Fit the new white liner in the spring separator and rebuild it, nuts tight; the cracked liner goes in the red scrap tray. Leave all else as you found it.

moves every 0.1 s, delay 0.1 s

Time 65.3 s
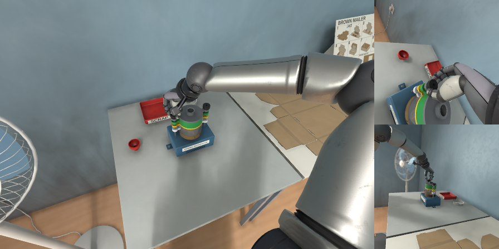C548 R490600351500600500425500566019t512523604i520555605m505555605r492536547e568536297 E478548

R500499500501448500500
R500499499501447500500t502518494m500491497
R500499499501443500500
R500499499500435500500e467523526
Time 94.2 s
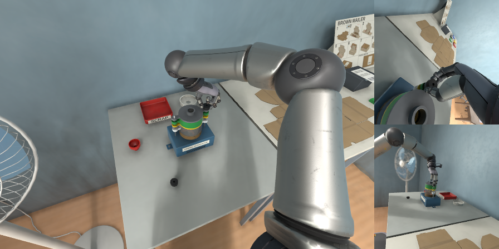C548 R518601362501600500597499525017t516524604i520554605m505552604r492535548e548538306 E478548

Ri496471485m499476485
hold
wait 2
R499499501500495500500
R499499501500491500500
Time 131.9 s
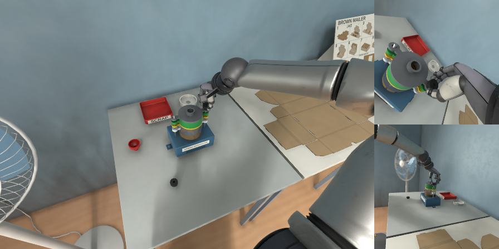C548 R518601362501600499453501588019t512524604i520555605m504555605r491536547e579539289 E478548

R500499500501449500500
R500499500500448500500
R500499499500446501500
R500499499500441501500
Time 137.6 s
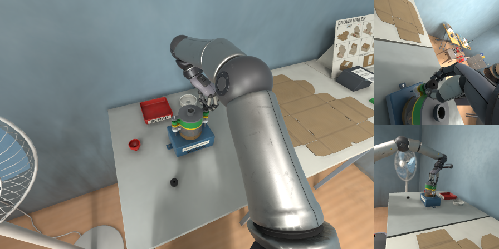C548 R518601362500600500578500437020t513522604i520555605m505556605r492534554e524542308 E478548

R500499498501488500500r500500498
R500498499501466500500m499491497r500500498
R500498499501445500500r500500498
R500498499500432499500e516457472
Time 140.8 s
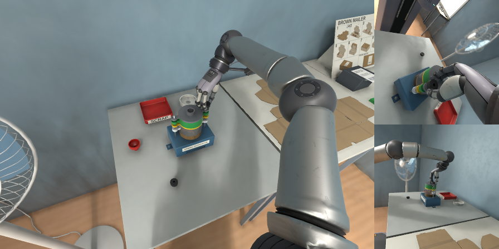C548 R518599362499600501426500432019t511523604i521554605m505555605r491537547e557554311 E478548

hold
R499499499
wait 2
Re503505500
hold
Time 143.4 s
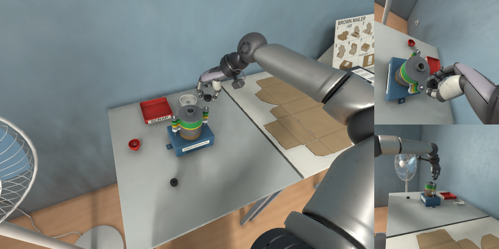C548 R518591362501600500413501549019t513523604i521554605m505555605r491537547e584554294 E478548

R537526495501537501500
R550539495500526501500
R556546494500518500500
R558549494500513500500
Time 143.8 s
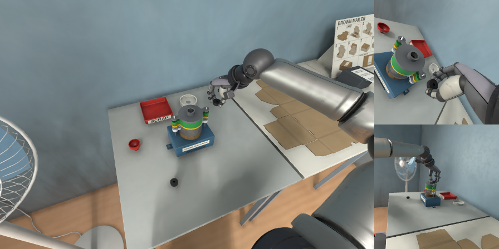C548 R531599361500600501445499583019t513523604i521554605m505555605r491537547e594564285 E478548

R559550493500510500500
R559550493500509500500e515551467
R558551493499509499500e511546466
R554553494499508499500e507538469
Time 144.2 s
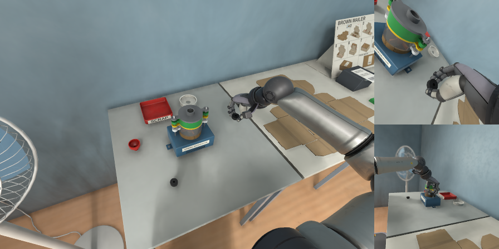C548 R547614360499600501454499589019t513523604i521554605m505555605r491537547e599578277 E478548

R548554494500507499500e504530474
R534551496500505499500
R521545497
R509534498
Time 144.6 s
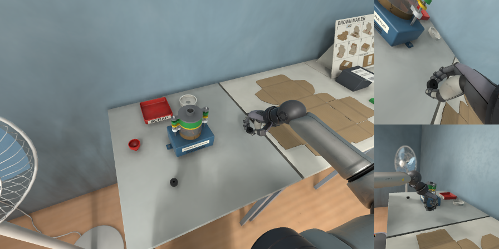C548 R563631358500600500461499592019t513523604i521554605m505555605r491537547e601589268 E478548

R503523499500501500500
R501513499
hold
hold
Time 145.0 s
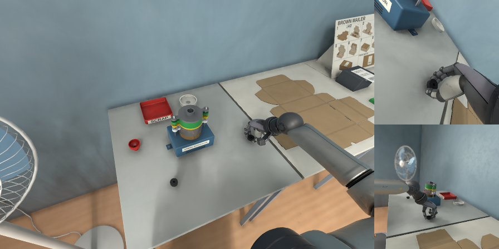C548 R566640358500600500463500593019t513523604i521554605m505555605r491537547e601590267 E478548

R499500500
hold
hold
R499499500
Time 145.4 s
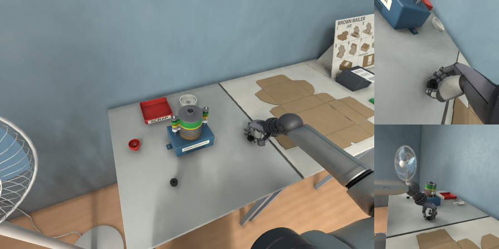C548 R566641358500600500463500593019t513523604i521554605m505555605r491537547e601590267 E478548

hold
R499499500
R498499501
hold
hold
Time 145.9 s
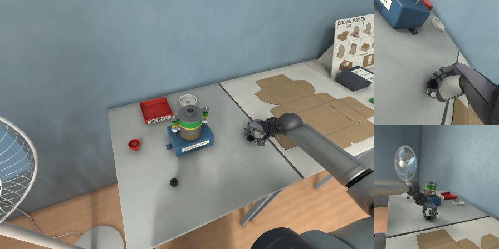C548 R566641358500600500463500593019t513523604i521554605m505555605r491537547e601589267 E478548

hold
Rt501520493i497489496
hold
Rt501515495i498492497m500493497
Rt501506499i500497499m500497499
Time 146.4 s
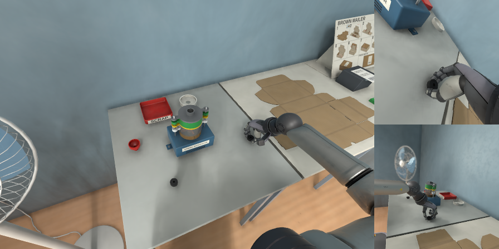C548 R566641358500600500463500593019t512523604i520554605m505555605r491537547e601589267 E478548

Rt501500500i501501500m500501500
Rt501498500i501502500m500502500
Rt501498500i501504500m500503500
Rt501496500i500504500m500504500
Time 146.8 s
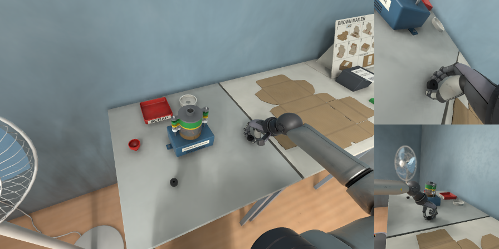C548 R565641358500600500463500593023t513521604i521556605m505557605r491537547e601589267 E478548

Rt500491500i500510500m500509500r500499504
Rt500493500i499508500r501497505
Ri499506500r501498505
Rr500499505
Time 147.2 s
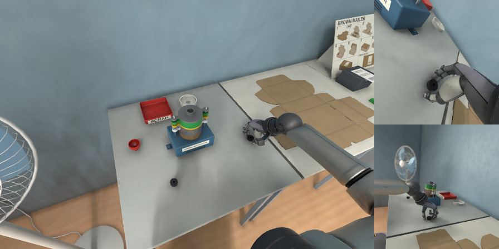C548 R565641358500600500463500593038t513514605i521564605m505565605r491535550e601589267 E478548

Rr500500504
hold
hold
hold
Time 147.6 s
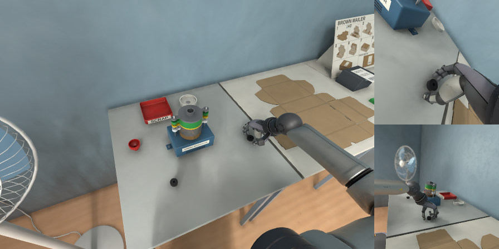C548 R566641358500600500463500593041t513512604i520566605m505566605r492534555e601589267 E478548

R500498500t499500500
R500489500
R500476499
R499459499
R496446499
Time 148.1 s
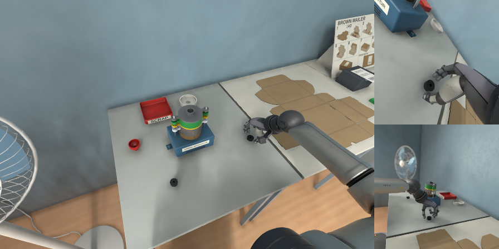C548 R566637358500600500463500593042t512512604i520566605m505566605r492534555e601589267 E478548

R486437499
R474435499
R456442499
R441452499
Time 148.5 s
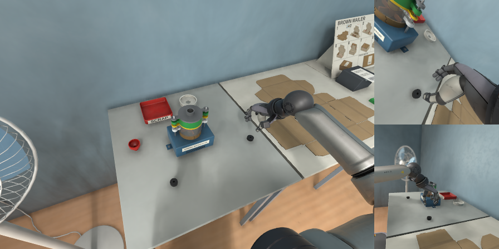C548 R561617358500600501463499593042t512512604i520566605m505566605r492534555e601586269 E478548

R431460499
R427465498
R425468498
R425468498
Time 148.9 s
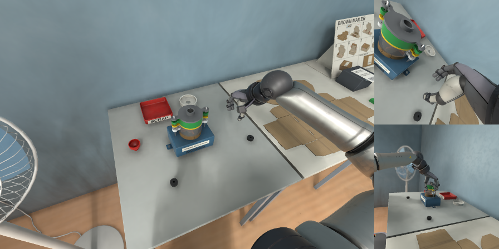C548 R540604358500600500463500593042t512512604i520566605m505566605r492534555e598574279 E478548

R425469498
R426472498
R433488498
R443505498
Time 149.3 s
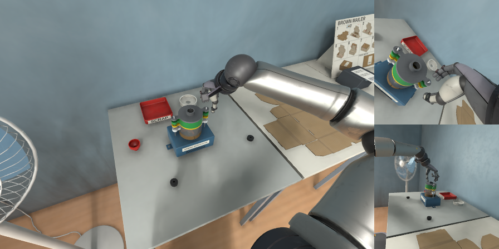C548 R516595357500600500463500593042t512512604i520566605m505566605r492534555e588557290 E478548

R462519498
R479523499
R492518499
hold
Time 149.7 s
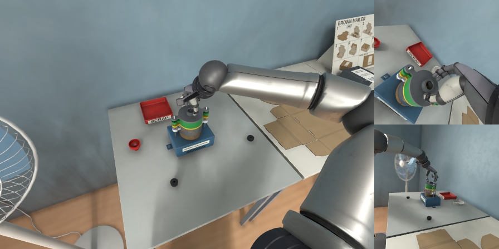C548 R504600357500600500463500593042t512512604i520566605m505566605r492534555e579549297 E478548

hold
hold
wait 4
Rt500504500i500496500m500496500
Rt500505500i500495500m500495500
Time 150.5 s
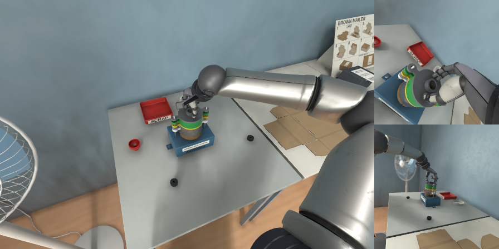C548 R504602357500600500463500593042t512512604i520566605m505566605r492534555e578550298 E478548

Rt500505500i500495500m500495500
Rt500504500i500495500m500495500
Rt500504500i500495500m500495500
Rt500504500i500496500m500495500
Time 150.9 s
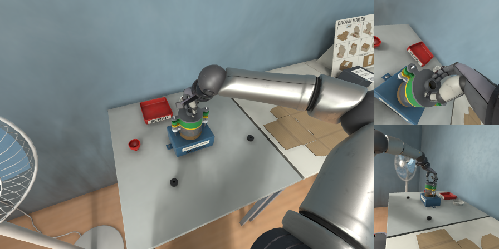C548 R504601357500600500463500593031t512517604i520561605m505561605r492534555e578550297 E478548

Rt500504500i500495500m500495500
Rt501500500i500499500m500499500
Rt501508498i499497499m500497498
Rt501517496i499494498m500493497r500500497
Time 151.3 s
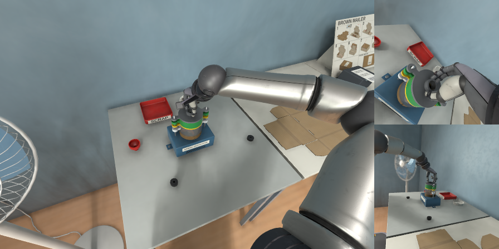C548 R504601357500600500463500593026t513518605i520557605m505557606r492534555e578550297 E478548

R499498500t502522493i499490497m499490496
R499488500
R501477500t502521493i499489497m499489496r500500498
R510468504t502520494r500500498
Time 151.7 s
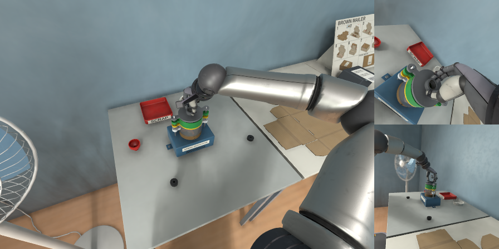C548 R504600357500600500463500593022t512522604i520557605m505556605r492534552e578550297 E478548

R523466510i498489497r500500498
R542478519
R557493526r500500498
R567507530
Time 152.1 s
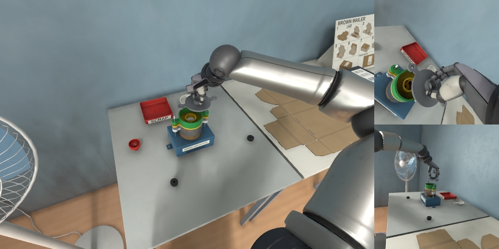C548 R512591361500600500463500593022t512521604i520557605m504556605r492534550e581549295 E478548

R570513531
R570518530r500501498
R566523529
R554536523
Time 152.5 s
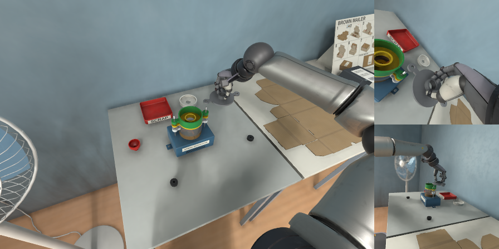C548 R535595371499600500463500593022t512521604i520557605m504556605r492535548e588557290 E478548

R539548517e506519498
R522558509r500501499e504519500
R511562504
R503564501
